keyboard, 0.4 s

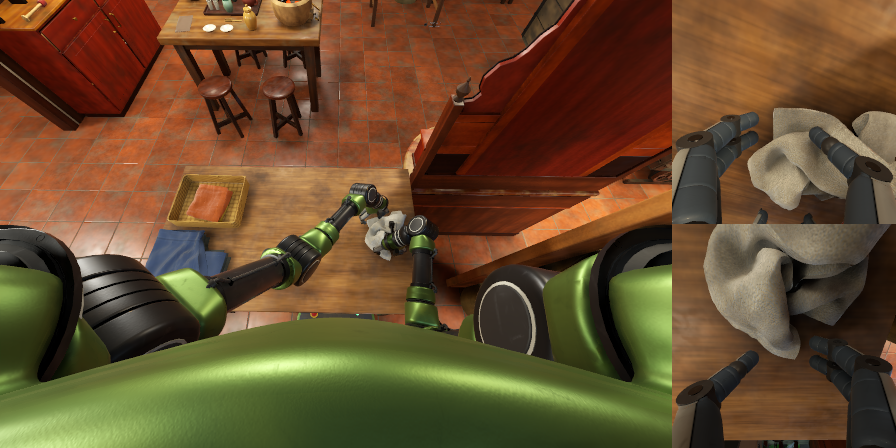R 212 891 272, 1 100 0, 100 -1 10, 55, tips 0 -37 146, 12 36 147, -12 35 146. L 158 891 427, -2 100 -1, 97 2 24, 55, tips 0 37 145, 12 -35 147, -12 -35 146. Base. Head 0 66. Camera 1740, 0 91 41, 100 0 0

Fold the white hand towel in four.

R> f17 w1 L> d3 f16 s1
